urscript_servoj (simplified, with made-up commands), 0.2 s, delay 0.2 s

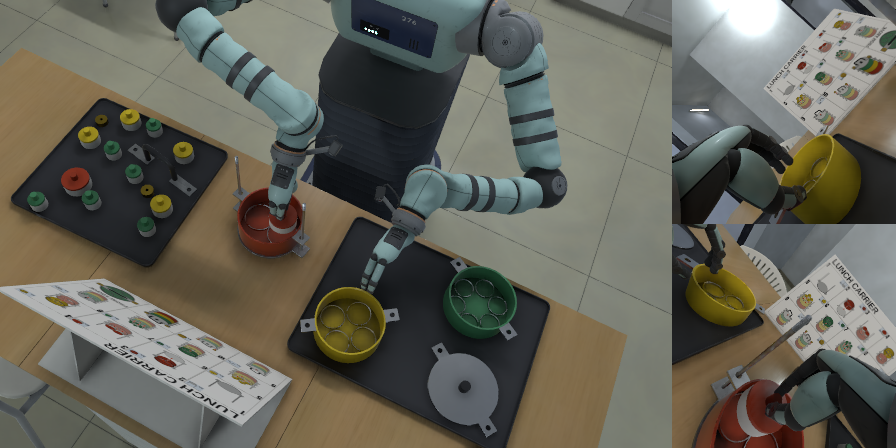R joints 109 47 -90 106 -146 83 -115, 574 -41 103, 0 -1 -100, 100 6 0, 3, tips 13 28 104, 13 49 106, 6 37 53. L joints 47 46 -32 116 27 -77 77, 629 170 90, 52 -4 -86, -85 8 -52, 26, tips 13 -20 104, 18 -59 105, 3 -59 105. Torso joints 136. Base. Camera 1118 222 1125, -48 -13 -87, -40 91 8
right: servoj([1.9065, 0.8286, -1.5690, 1.8579, -2.5552, 1.4553, -2.0046])
right: rq_move(247)
right: set_thumb([0.013, 0.028, 0.104])
right: set_index([0.013, 0.049, 0.106])
right: set_middle([0.006, 0.037, 0.053])
left: servoj([0.8266, 0.8085, -0.5518, 2.0232, 0.4648, -1.3421, 1.3410])
left: rq_move(172)
left: set_thumb([0.013, -0.020, 0.104])
left: set_index([0.018, -0.059, 0.105])
left: set_middle([0.003, -0.059, 0.105])
set_torso([0.136])
set_base([0.000, 0.000, 0.0000])

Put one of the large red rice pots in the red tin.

right: servoj([1.8347, 0.8174, -1.5974, 1.8735, -2.6751, 1.4099, -1.9087])
right: rq_move(255)
right: set_thumb([0.014, 0.040, 0.100])
right: set_index([0.015, 0.037, 0.101])
right: set_middle([0.005, 0.037, 0.054])
left: rq_move(171)
set_base([0.000, 0.000, 0.0002])
